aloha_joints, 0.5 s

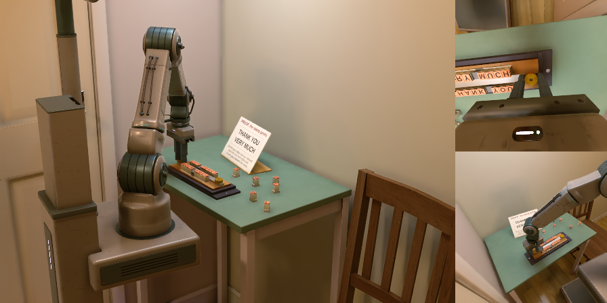R joints -50 31 5 106 -3 44 49, 348 403 48, 0 1 -100, -13 99 1, 27. Torso joints 450. Base. Camera -495 -1549 843, 44 83 -34, 88 -47 0
[-0.879, 0.535, 0.088, 1.844, -0.054, 0.763, 0.860, 0.24, 0.450, 0.000, 0.000, 0.000]

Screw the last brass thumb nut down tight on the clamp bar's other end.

[-1.086, 0.536, -0.177, 1.846, 0.137, 0.764, 1.778, 0.20, 0.450, 0.000, 0.000, 0.000]
